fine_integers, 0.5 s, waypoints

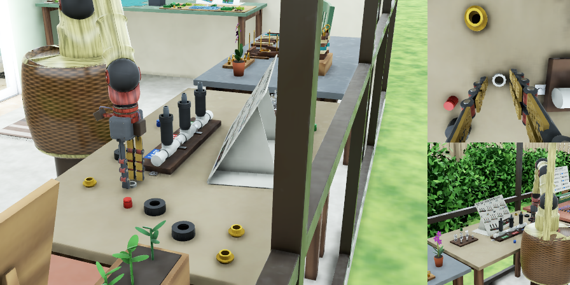R 330 -591 28, 0 0 -100, 27 96 0, 42. Base. Camera 651 -1793 633, -8 92 -38, 100 8 -1
32956,-59079,2832,-4261,-31086,-19,4178,0,0,0

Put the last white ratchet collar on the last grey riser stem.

32942,-59135,2198,-4262,-31087,-6,1679,3,9,1
